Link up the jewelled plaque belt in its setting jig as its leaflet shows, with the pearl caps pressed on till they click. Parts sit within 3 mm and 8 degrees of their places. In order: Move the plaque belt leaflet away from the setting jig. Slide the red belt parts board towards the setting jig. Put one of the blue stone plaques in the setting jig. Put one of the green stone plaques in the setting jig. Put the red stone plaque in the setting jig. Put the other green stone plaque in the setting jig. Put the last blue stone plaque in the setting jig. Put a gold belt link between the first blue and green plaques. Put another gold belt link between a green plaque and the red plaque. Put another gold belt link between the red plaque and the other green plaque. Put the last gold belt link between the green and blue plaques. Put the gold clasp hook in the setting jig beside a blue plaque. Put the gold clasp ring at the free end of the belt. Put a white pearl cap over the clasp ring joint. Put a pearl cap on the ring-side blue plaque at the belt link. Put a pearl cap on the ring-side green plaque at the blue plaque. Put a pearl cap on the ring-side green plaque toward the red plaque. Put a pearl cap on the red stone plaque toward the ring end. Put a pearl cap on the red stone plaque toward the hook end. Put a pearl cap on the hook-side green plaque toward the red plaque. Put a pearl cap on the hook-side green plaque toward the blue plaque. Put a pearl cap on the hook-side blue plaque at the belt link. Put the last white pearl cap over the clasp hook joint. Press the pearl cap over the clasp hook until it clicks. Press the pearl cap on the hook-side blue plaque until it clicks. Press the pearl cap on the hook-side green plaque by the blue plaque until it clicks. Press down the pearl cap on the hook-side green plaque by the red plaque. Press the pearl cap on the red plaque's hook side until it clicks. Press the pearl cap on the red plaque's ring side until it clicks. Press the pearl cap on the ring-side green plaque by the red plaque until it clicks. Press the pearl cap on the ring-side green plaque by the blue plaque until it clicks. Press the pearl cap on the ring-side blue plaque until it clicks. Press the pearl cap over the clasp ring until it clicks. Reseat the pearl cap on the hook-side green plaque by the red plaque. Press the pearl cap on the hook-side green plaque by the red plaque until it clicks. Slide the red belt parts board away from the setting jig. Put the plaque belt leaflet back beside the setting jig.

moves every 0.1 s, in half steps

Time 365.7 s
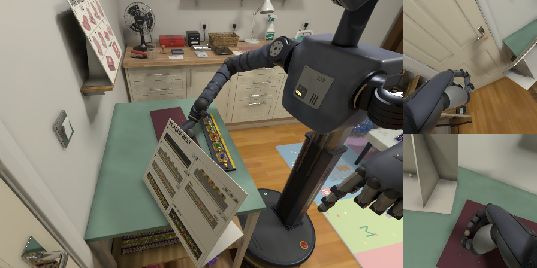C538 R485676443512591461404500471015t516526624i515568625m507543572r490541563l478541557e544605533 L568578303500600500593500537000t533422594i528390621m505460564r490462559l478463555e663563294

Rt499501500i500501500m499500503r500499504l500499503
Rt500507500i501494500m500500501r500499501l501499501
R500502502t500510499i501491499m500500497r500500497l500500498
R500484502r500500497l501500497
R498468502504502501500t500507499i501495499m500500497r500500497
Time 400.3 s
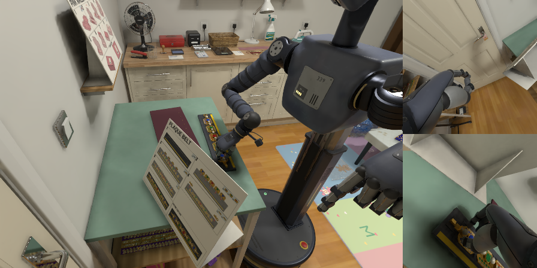C538 R530673423495599514407500463011t515528625i515566626m507543572r490542562l478541557e542629506 L568578303500600500593500537000t533422594i528390621m505460564r490462559l478463555e663563294

R500490500r500500502
R500470500m500501502l500499501
R502464500495502503500r500499501
R502472502486506511500r500499501l501499501
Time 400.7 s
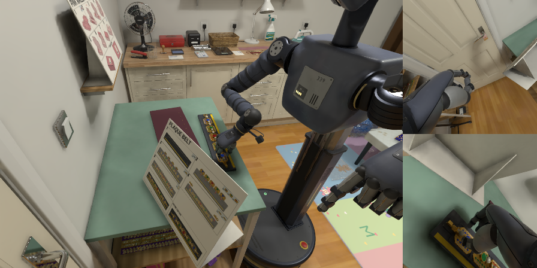C538 R530669423494599513407500463011t515528625i515566626m507543574r490542564l478540559e542629506 L568578303500600500593500537000t533422594i528390622m505460564r490462559l478463555e663563294

R503480505481510516500
R506484507477512517500r500499501e515498523
R506484507475512518500
R505484505477510517500
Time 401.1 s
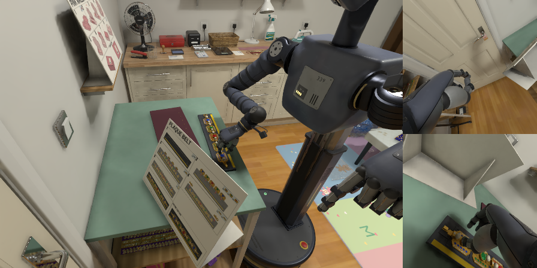C538 R531664424483599500406484471011t515528625i515566626m507543574r490540565l479539559e545629511 L569578303500600500593500537000t533422594i528390621m505460564r490462559l478463555e663563294

R503486503481510515500
R502492502484508512500
R502494502490504508500
hold
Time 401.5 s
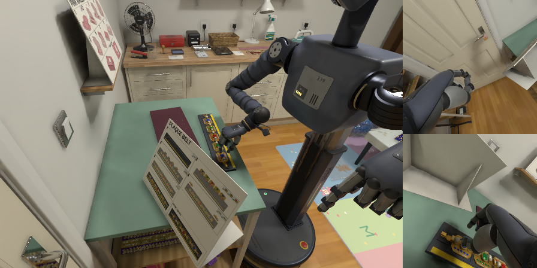C538 R531661424473595487406471481011t515528625i515566626m507543574r490540566l479539559e549629514 L568578303500600500593500537000t533422594i528390622m505460564r490462559l478463555e663563294

hold
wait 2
Ri500501500
R500500500t514507500i500513500m499500505r500500502
Rt539523491i500537497m498511532r500500517l500499506
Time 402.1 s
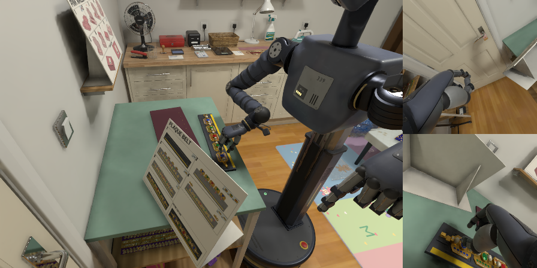C538 R531661424472595487406470481012t518529625i515569626m506543575r490540566l479539559e549629514 L568578303500600500593500537000t533422594i528390621m505460564r490462559l478463555e663563294

Rt549542476i503558485m496554551r497527548l497507529
Rt536555461i510560474m497599528r493578546l488541544
Rt503557455i510541475m500597495r493598516l479576524
Rt490537470i508519485m502559476l481572499
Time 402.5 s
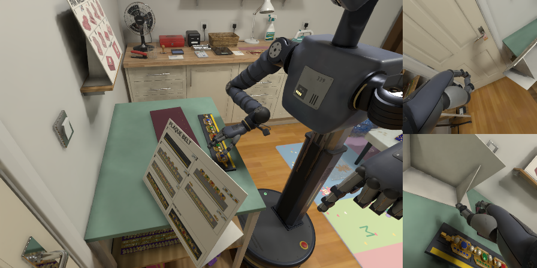C538 R531661424473595487406470481034t571586587i523637604m503633618r484608620l466576605e549629514 L568578303500600500593500537000t533422594i528390621m505460564r490462559l478463555e663563294

Rt489516488i503503497m502513491l493536489
Rt498499502i498488511m500493506r500510492l500511492
Rt497486510i492459526m499452521r501481512l502495504
Rt489473513i491429526m500411500r504433514l507464512
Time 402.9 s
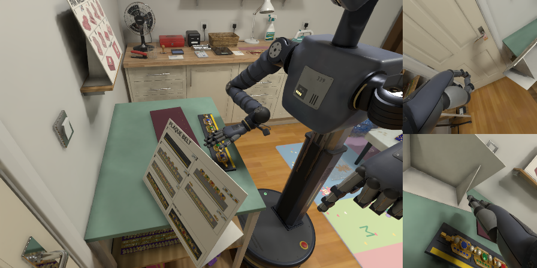C538 R531661424472595487406470481018t559599579i522627612m504635617r483637605l459615593e549629514 L568578303500600500593500537000t533422594i528390622m505460564r490462559l478463555e663563294

Rt477461508i495423513m502411467r507405482l515430494
Rt468455496i499449501m502444452r506427453l516433466
Rt475467493r504467453l506461460
Rt486484494i500494498m501496489r501494478l505490474
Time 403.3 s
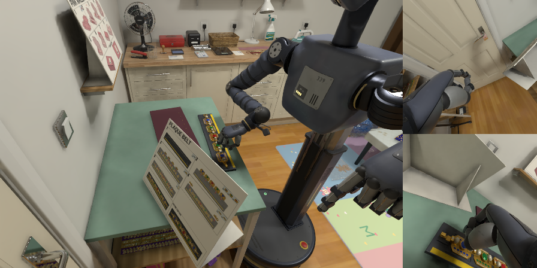C538 R531661424472595487406470481000t528551583i517553626m506545580r490541575l474538570e549629514 L568578303500600500593500537000t533422594i528390622m505460564r490462559l478463555e663563294

Rt495495498i500497499m500499494r500499493l504500493
R500502500t497497499i500496499r500500496l501500495
R500516500i501496499m500500497l501501496
R500530498i501496499r500500498
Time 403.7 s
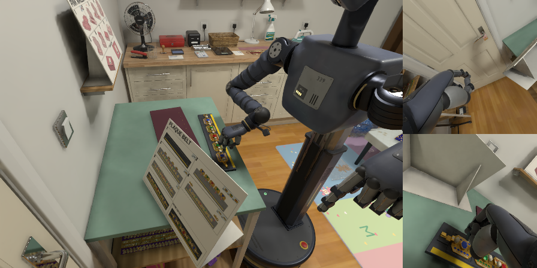C538 R531662424472595487406470481000t522545581i517550625m506544575r490540568l478538561e549629514 L568578303500600500593500537000t533422594i528390622m505460564r490462559l478463555e663563294

R498534498i500499500
R500530500
R500522500
R500518500
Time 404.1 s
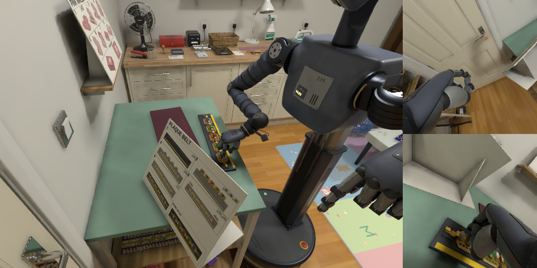C538 R531669424472595487406470481000t521544580i517548625m506544574r490540566l478539559e551630514 L568578303500600500593500537000t533422594i528390621m505460564r490462559l478463555e663563294

R500518500e498498498
R500522502
R500516502
R502514502
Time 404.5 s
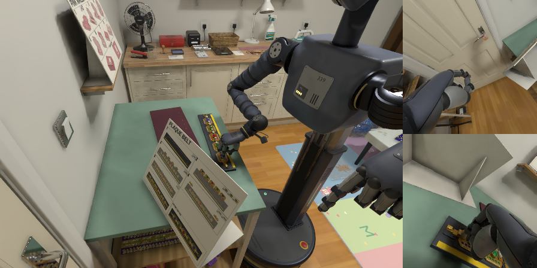C538 R531671424472595487407470481000t521544580i517548625m506544574r490540566l478539559e551630515 L569578303500600500593500537000t533422594i528390622m505460564r490462559l478463555e663563294

hold
hold
R500496502
R499484506
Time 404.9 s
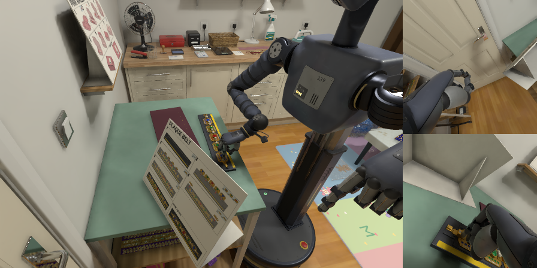C538 R531670424472595487406470481000t521544580i517548625m506544574r490540566l478539559e551630515 L569578303500600500593500537000t533422594i528390621m505460564r490462559l478463555e663563294

R495482524
R492488545
R490498557
R490502556
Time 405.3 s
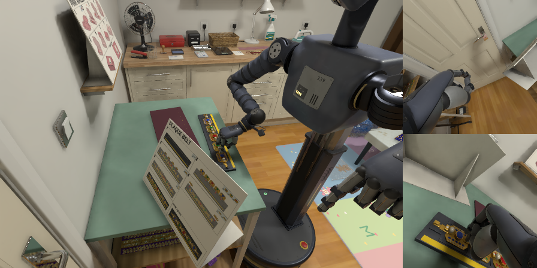C538 R529669433473595487406470481000t521544580i517548625m506544574r490540566l478539559e551624522 L568578303500600500593500537000t533422594i528390622m505460564r490462559l478463555e663563294

R493506534e498470529
R498510511
R500518500
R500522500
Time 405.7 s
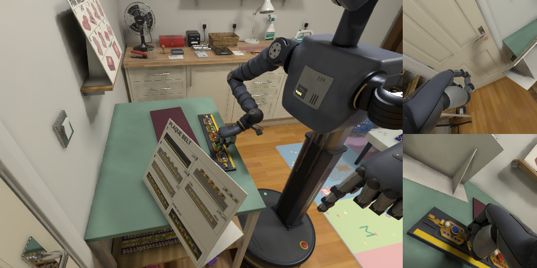C538 R528671436472595487407470481000t521544580i517548624m506544574r490540566l478539559e551620526 L568578302500600500593500537000t533422594i528390621m505460564r490462559l478463555e663563294

R500516502
R502514502
hold
hold
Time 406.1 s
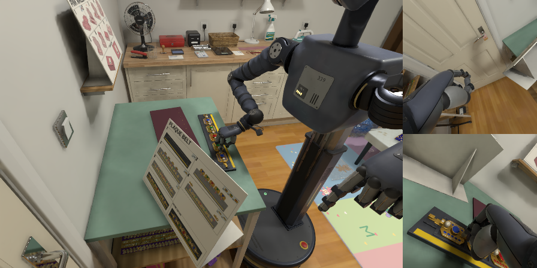C538 R528671436472595487407469481000t521544580i517548624m506544574r490540566l478539559e551621526 L569578303500600500593500537000t533422594i528390622m505460564r490462559l478463555e663563294

hold
hold
R500498502
R499484504
R493484524
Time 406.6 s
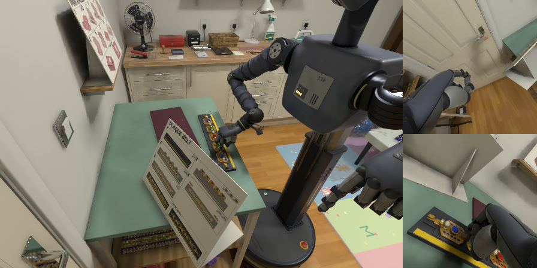C538 R529670436473595487406470481000t521544580i517548625m506544574r490540566l478539559e551620527 L568578303500600500593500537000t533422594i528390621m505460564r490462559l478463555e663563294

R489492543
R494502536
R497510515
R500518500
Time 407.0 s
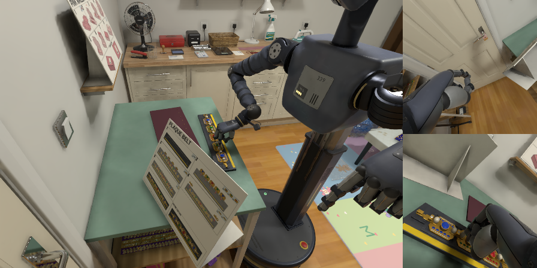C538 R527670443473595487406470481000t521544580i517548625m506544574r490540566l478539559e552614532 L569578303500600500593500537000t533422594i528390622m505460564r490462559l478463555e663563294

R500522498
R500516500
hold
hold
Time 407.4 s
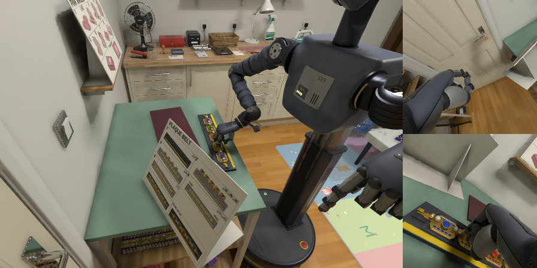C538 R527671443472595487407470481000t521544580i517547624m506544574r490540566l478539559e552615532 L569578303500600500593500537000t533422594i528390622m505460564r490462559l478463555e663563294

R500514500
hold
hold
R502496500e491498498
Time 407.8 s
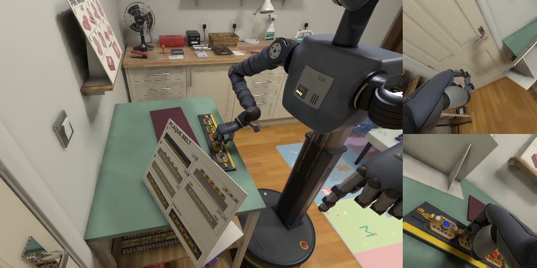C538 R527671443472595487407470481000t521544580i517548624m506544574r490540566l478539559e552615532 L569578303500600500593500537000t533422594i528390622m505460564r490462559l478463555e663563294

R501484504i500501500
R493482522
R489490543
R488498556
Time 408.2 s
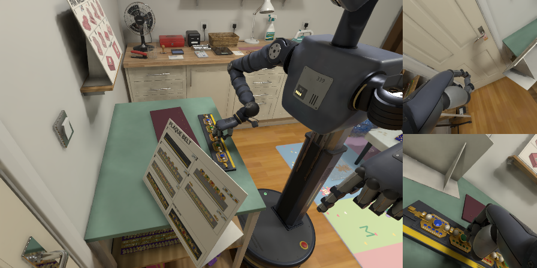C538 R526669447473595487406470481000t521544580i518546624m506544574r490540566l478539559e551609536 L568578302500600500593500537000t533422594i528390621m505460564r490462559l478463555e663563294

R489500554i500502501
R491506533
R496512511
R500518500
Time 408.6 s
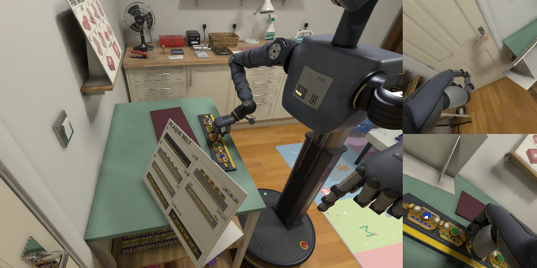C538 R524670455473595487406470481000t521544580i518547624m506544574r490540566l478539559e553602541 L568578303500600500593500537000t533422594i528390621m505460564r490462559l478463555e663563294

R502522498
R500516500
hold
Ri500499500
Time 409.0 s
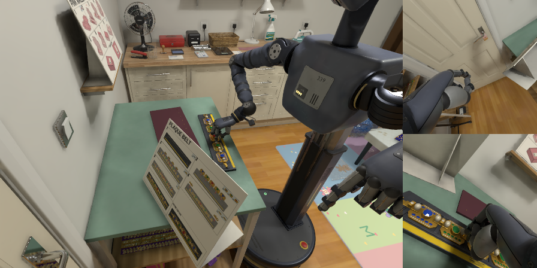C538 R524672455472595487407470481000t521544580i517548625m506544574r490540566l478539559e553603540 L569578303500600500593500537000t533422594i528390622m505460564r490462559l478463555e663563294

hold
hold
Ri500499500
hold
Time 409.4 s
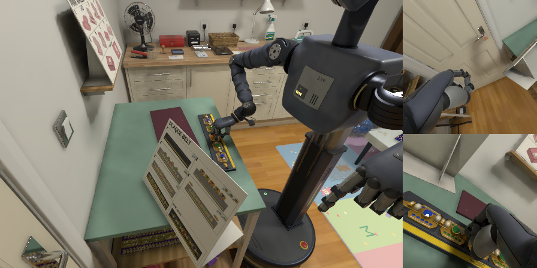C538 R524672455472595487407470481000t521544580i517548625m506544574r490540566l478539559e553603540 L569578303500600500593500537000t533422594i528390621m505460564r490462559l478463555e663563294

R502496500
R500480500
R498478517
R495488542
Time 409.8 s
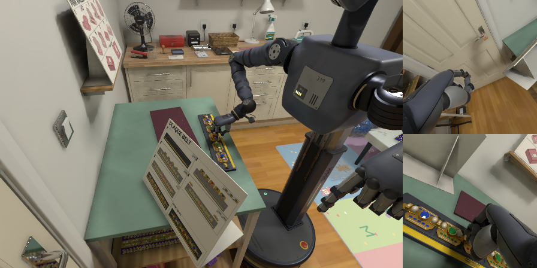C538 R524669457473595487406470481000t521544580i517547624m506544574r490540566l478539559e553600542 L568578302500600500593500537000t533422594i528390622m505460564r490462559l478463555e663563294

R497500542
R498508521
R501518504
R500524498
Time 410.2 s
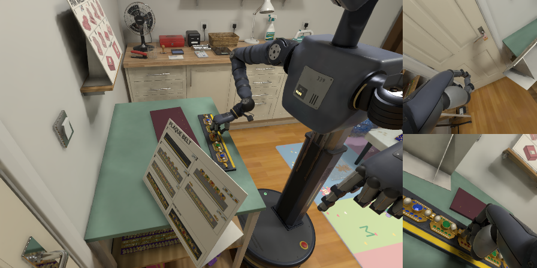C538 R523671461472595487407470481000t521544580i517547624m506544574r490540566l478539559e554596544 L568578303500600500593500537000t533422594i528390622m505460564r490462559l478463555e663563294

R500518498
Ri500502501
hold
hold
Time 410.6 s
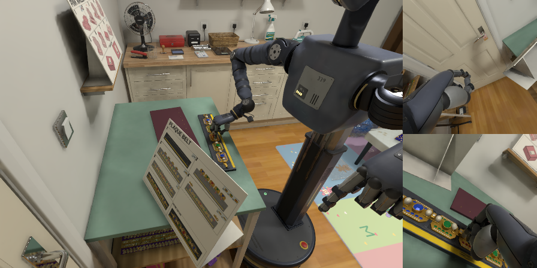C538 R524671461472595487407470481000t521544580i518548624m506544574r490540566l478539559e554597544 L569578303500600500593500537000t533422594i528390621m505460564r490462559l478463555e663563294

Ri499501500
hold
hold
R501496504i499503501
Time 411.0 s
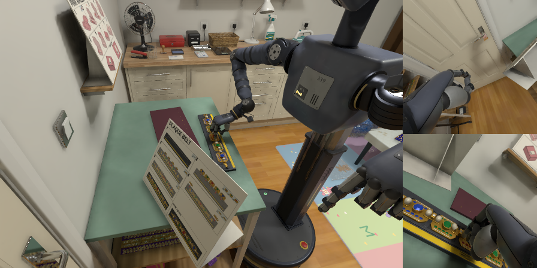C538 R524671461472595487407470481000t521544580i517548624m506544574r490540566l478539559e554597544 L569578302500600500593500537000t533422594i528390622m505460564r490462559l478463555e663563294

R499482506i499503501
R493482524i499503501
R490490545i500498499
R490496557
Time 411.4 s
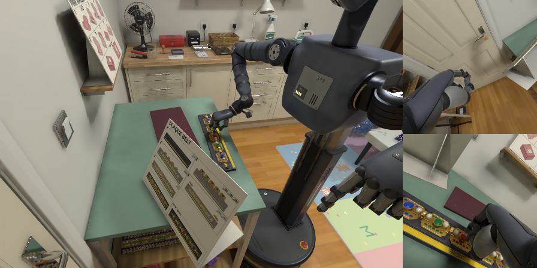C538 R522668467472595487406470481000t521544580i517549625m506544574r490540566l478539559e554589547 L568578303500600500593500537000t533422594i528390621m505460564r490462559l478463555e663563294

R492500555
R493506534i500497499
R497512513
R500520500
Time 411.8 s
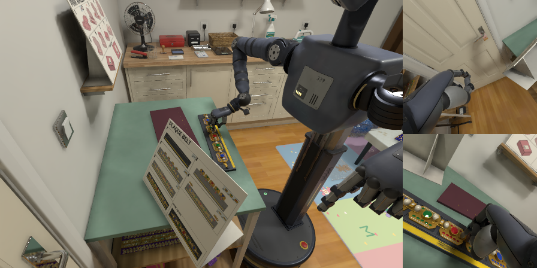C538 R521670474473595487406470481000t521544580i517546624m506544574r490540566l478539559e555582549 L568578303500600500593500537000t533422594i528390621m505460564r490462559l478463555e663563294

R500522498
R502518500
hold
Ri500500501
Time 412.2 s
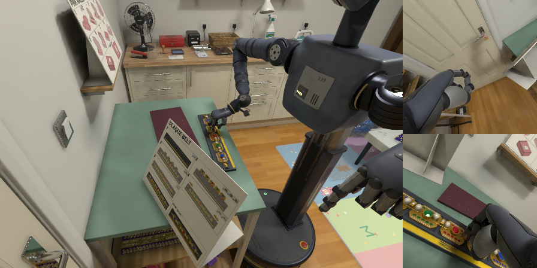C538 R521671473471595487407469481000t521544580i517547624m506544574r490540566l478539559e555584549 L569578303500600500593500537000t533422594i528390622m505460564r490462559l478463555e663563294

hold
Ri500499500
Ri500502501
R500514502
R500502502i500503501
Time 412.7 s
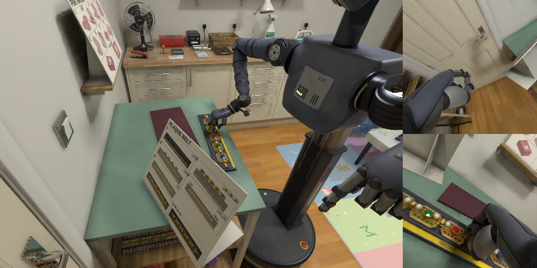C538 R521671473472595487407470481000t521544580i518547624m506544574r490540566l478539559e555584549 L569578303500600500593500537000t533422594i528390622m505460564r490462559l478463555e663563294

R500486502
R494482520
R491490541i499501500
R494502536
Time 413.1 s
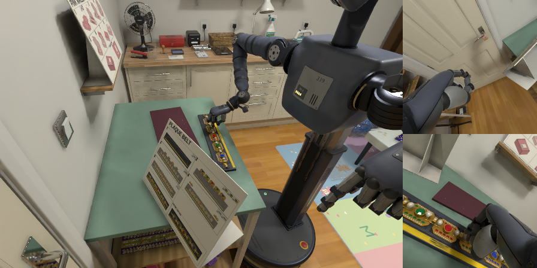C538 R520669479472595487406470481000t521544580i517547624m506544574r490540566l478539559e556578550 L568578303500600500593500537000t533422594i528390622m505460564r490462559l478463555e663563294

R498508517
R498516502
R500522500i500502501
R500518500
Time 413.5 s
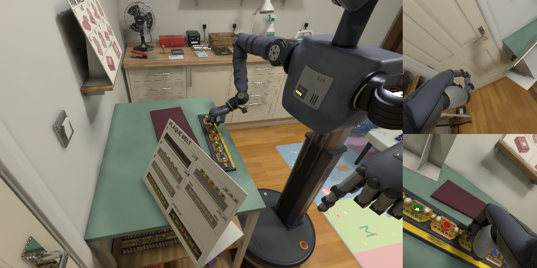C538 R520671479472595487407470481000t521544580i518546624m506544574r490540566l478539559e556578550 L569578303500600500593500537000t533422594i528390621m505460564r490462559l478463555e663563294

hold
hold
hold
Ri499501500
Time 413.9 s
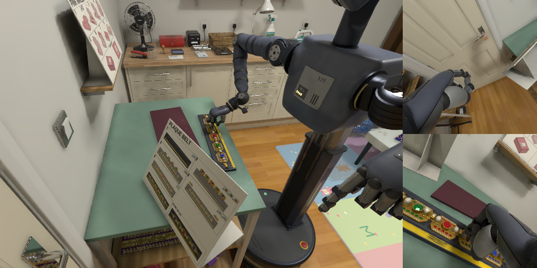C538 R520671479472595487407469481000t521544580i518547624m506544574r490540566l478539559e556578550 L569578303500600500593500537000t533422594i528390621m505460564r490462559l478463555e663563294

hold
Ri499502501
R500506502i499500500
R500490502i500499500
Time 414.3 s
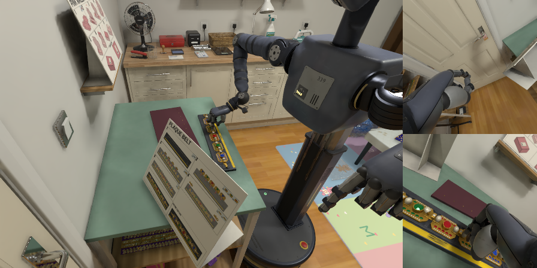C538 R520671480472595487407470481000t521544580i517547624m506544574r490540566l478539559e556578550 L569578303500600500593500537000t533422594i528390622m505460564r490462559l478463555e663563294

R495482515i500501500
R492486537
R491494551
R488500558i500499500
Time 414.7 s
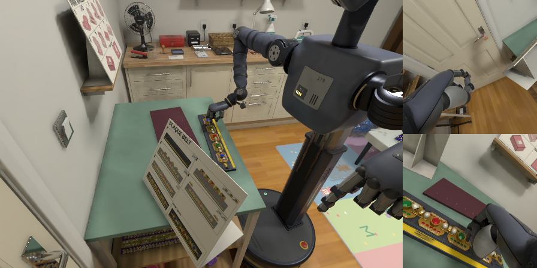C538 R518668488472595487407470481000t521544580i517548624m506544574r490540566l478539559e556570551 L569578303500600500593500537000t533422594i528390622m505460564r490462559l478463555e663563294

R490504545i500499500
R495508522
R499514504
R500522500
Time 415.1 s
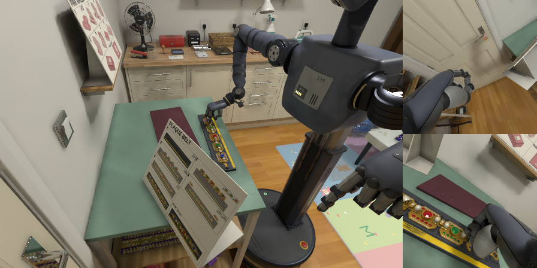C538 R517671492472595487407470481000t521544580i517547624m506544574r490540566l478539559e557568551 L568578303500600500593500537000t533422594i528390622m505460564r490462559l478463555e663563294

R500520500
Ri500501500
hold
Ri500502501
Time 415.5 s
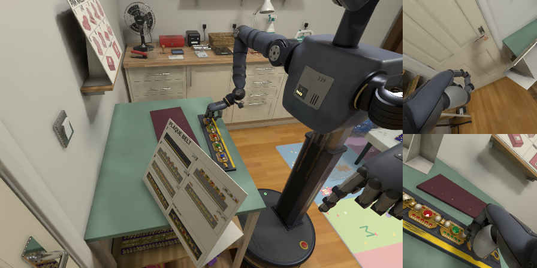C538 R517671492472595487407470481000t521544580i518546624m506544574r490540566l478539559e557569551 L569578303500600500593500537000t533422594i528390622m505460564r490462559l478463555e663563294

hold
hold
R502496500i499503501
R501482504i499503501
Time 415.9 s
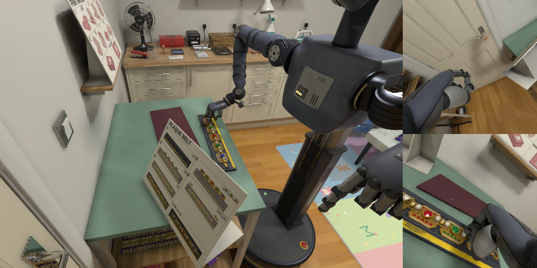C538 R517670492472595487406470481000t521544580i517548625m506544574r490540566l478539559e557568551 L569578303500600500593500537000t533422594i528390622m505460564r490462559l478463555e663563294

R493484524
R489492543i500499500
R493504534
R497510515
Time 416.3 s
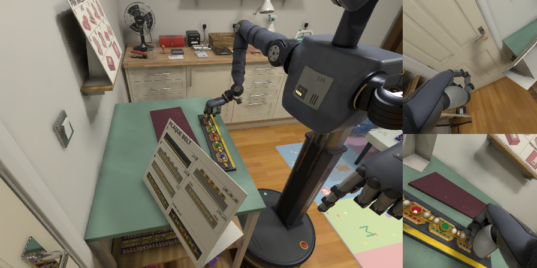C538 R516669498472595487406470481000t521544580i517548625m506544574r490540566l478539559e557563551 L568578303500600500593500537000t533422594i528390621m505460564r490462559l478463555e663563294

R500518502
R500522498
R500516500
R502512500
